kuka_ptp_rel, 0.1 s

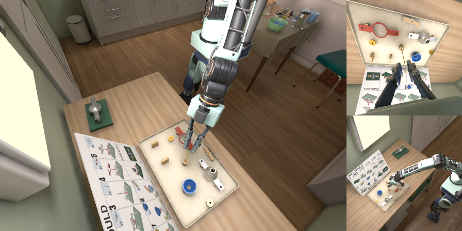R joints -58 42 -14 93 -1 23 25, 492 454 161, 37 18 -91, -43 90 1, 20. Torso joints 449. Base. Camera 698 635 695, -33 -49 -80, -85 53 3

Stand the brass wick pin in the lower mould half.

PTP_REL {A1 -0.64, A2 0.95, A3 -0.54, A4 -0.11, A5 -0.45, A6 -0.86, A7 0.27}
